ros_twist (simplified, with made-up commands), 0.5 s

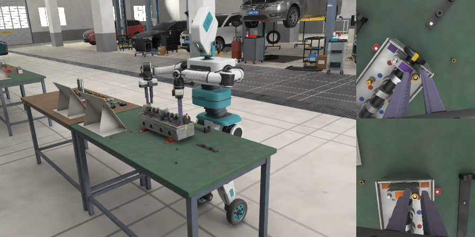R 386 -290 184, -1 0 -100, -98 19 1, 21. L 442 120 185, 0 0 -100, 69 73 0, 21. Base. Camera 1668 1564 763, -61 -73 -30, -76 65 -5

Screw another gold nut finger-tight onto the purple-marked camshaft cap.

right_twist: {linear: {x: 0.000, y: 0.000, z: 0.000}, angular: {x: 0.00, y: 0.00, z: 2.17}}
right_gripper: {position: 0.021}
left_twist: {linear: {x: 0.000, y: 0.000, z: 0.000}, angular: {x: 0.00, y: 0.00, z: 2.16}}
left_gripper: {position: 0.021}
cmd_vel: {linear: {x: 0.000, y: 0.000}, angular: {z: 0.000}}
